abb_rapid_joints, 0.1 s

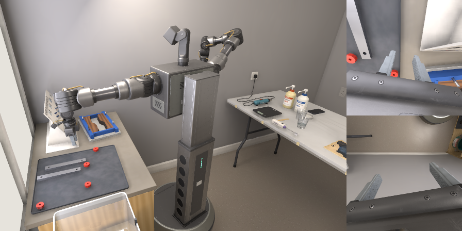R joints -11 122 9 121 -69 24 132, 364 -505 299, 0 0 -100, 0 100 0, 110. L joints 95 89 -113 102 -72 0 -13, 328 597 81, -1 -6 -100, 90 -44 2, 40. Torso joints 762. Base. Camera -939 872 869, 69 -57 -45, -62 -78 4
T_ROB_R: MoveAbsJ [-11.3,121.7,9.2,121.4,-69.4,24.2,131.6], vmax, fine, tool0;
T_ROB_R: g_MoveTo 110.0;
T_ROB_L: MoveAbsJ [95.1,88.7,-113.0,102.2,-72.0,-0.1,-13.1], vmax, fine, tool0;
T_ROB_L: g_MoveTo 40.2;
Set_torso [761.5];
Set_base [0.0,0.0,0.0];

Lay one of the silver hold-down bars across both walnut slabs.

T_ROB_R: MoveAbsJ [-11.0,122.0,9.3,121.3,-69.6,24.6,131.6], vmax, fine, tool0;
T_ROB_L: MoveAbsJ [97.2,95.5,-115.8,97.6,-71.8,-1.1,-17.6], vmax, fine, tool0;
Set_torso [758.4];
Set_base [0.1,0.0,0.0];
